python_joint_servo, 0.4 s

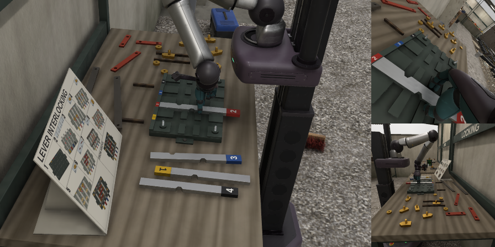R joints 6 75 40 132 90 -74 30, 248 40 42, 0 1 -100, -6 -100 -1, 39, tips 16 19 125, 23 74 125, 7 74 125, -10 41 58, -22 41 53. Torso joints 845. Base. Camera 331 1357 951, -2 -80 -60, -100 -1 5
arm.servo_j([0.100, 1.305, 0.706, 2.305, 1.574, -1.285, 0.520])
arm.gripper.move(0.039)
arm.move_thumb(0.016, 0.019, 0.125)
arm.move_index(0.023, 0.074, 0.125)
arm.move_middle(0.007, 0.074, 0.125)
arm.move_ring(-0.010, 0.041, 0.058)
arm.move_little(-0.022, 0.041, 0.053)
torso.move(0.845)
base.move(0.000, 0.000, 0.000)

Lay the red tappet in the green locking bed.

arm.servo_j([0.116, 1.251, 0.750, 2.336, 1.624, -1.296, 0.500])
arm.gripper.move(0.045)
arm.move_thumb(0.015, 0.018, 0.124)
arm.move_index(0.023, 0.076, 0.125)
arm.move_middle(0.006, 0.077, 0.125)
arm.move_ring(-0.010, 0.040, 0.066)
arm.move_little(-0.021, 0.039, 0.059)
